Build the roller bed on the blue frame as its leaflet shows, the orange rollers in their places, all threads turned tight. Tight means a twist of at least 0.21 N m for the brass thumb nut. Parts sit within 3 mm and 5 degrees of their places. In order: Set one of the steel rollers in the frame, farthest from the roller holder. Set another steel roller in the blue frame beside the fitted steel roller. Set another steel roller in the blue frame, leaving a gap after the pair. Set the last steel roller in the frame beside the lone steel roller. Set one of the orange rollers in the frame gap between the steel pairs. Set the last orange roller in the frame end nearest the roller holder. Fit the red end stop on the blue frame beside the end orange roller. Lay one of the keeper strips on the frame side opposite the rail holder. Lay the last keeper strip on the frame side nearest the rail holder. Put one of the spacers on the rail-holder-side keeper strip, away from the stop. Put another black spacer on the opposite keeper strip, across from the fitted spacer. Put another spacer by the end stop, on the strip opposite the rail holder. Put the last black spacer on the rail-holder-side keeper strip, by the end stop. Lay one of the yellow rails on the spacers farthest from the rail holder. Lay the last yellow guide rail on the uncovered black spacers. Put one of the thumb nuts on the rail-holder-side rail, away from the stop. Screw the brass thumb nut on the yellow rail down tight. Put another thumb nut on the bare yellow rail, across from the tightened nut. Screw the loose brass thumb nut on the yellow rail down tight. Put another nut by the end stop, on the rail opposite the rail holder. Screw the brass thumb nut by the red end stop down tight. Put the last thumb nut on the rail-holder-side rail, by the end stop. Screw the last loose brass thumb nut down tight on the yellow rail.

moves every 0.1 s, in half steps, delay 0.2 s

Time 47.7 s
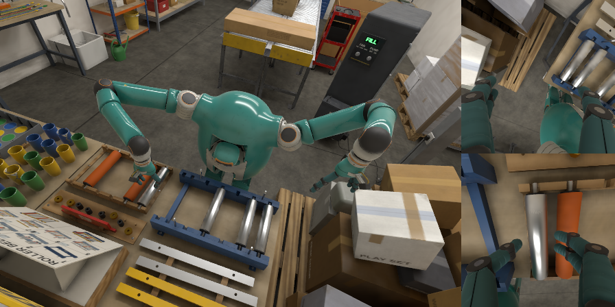C547 R436712388500600500405500531051t500466645i512534647m488534647e390637445 L608649352500600500401500486126t500575645i512426647m488426647e649608413

R501544504t500505500i500495500m500495500
R500532500i500495500m500495500
R500516500t500505500i500495500m500495500
Rt500501500i500499500m500499500
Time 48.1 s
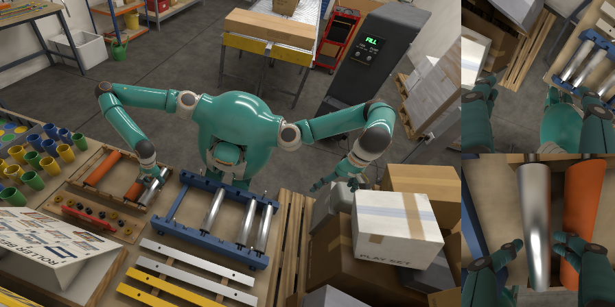C547 R437722391500600500405500531045t500469645i512530647m488530647e390641444 L608649352500600500401500486126t500575645i512426647m488426647e649608413

R497506500501498499500t500512497i500491498m500491498
Rt500524492i500482495m500482495
Rt500533487i500475492m500476492
Rt500532487i500476492
